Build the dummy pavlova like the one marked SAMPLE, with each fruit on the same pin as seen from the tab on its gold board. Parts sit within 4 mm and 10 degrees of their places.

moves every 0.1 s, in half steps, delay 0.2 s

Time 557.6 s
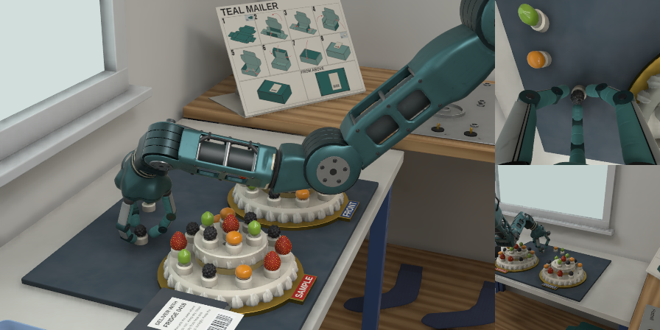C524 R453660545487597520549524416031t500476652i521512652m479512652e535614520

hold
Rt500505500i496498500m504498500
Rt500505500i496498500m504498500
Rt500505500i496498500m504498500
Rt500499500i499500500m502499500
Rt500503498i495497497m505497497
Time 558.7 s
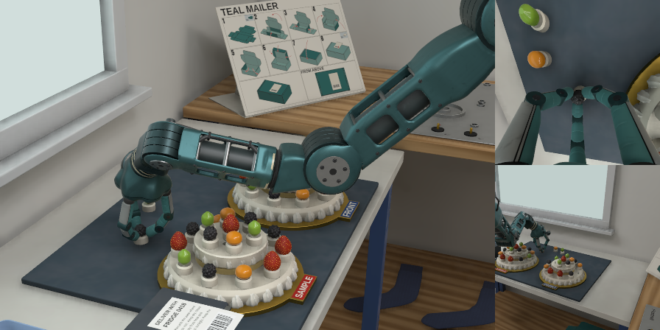C524 R453660545487597520549524416017t500484652i515508652m485508652e535614519

R553456532500496500500
R577434546500496500500
R601420560500496500500
R616416570502496499500
R622430573
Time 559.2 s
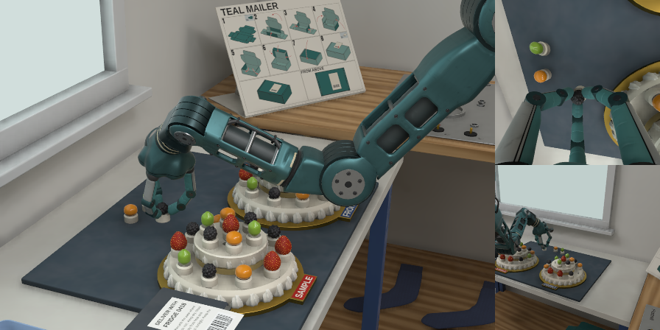C524 R465649552486597520551524418017t500484652i515508652m485508652e542621522

R624450572
R624474572
R621490571499502498500
R608500565499506498500
R592506556
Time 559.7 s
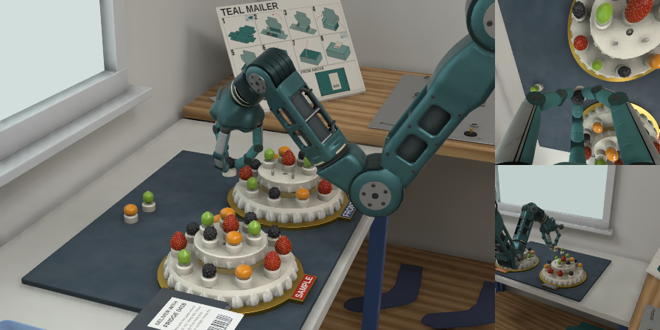C524 R496636570486597521553525419016t500484652i515508652m485508652e557630531

R566512539501504497500
R541514523501504497500
R518510511
hold
hold
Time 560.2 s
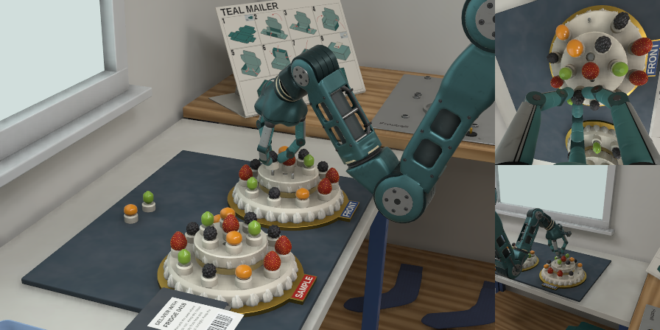C524 R515638581488597521550524417016t500484652i515508652m485508652e570635534

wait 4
Ri490493494m510493494
Ri490493494m510493494
Ri490493495m510493495
Ri490493495m510493495
Ri490492495m510493495
Ri490492494m510493494
R498500501i490492494m510493494
R497504502i490492494m510492494
R498508501i490492495m510492495
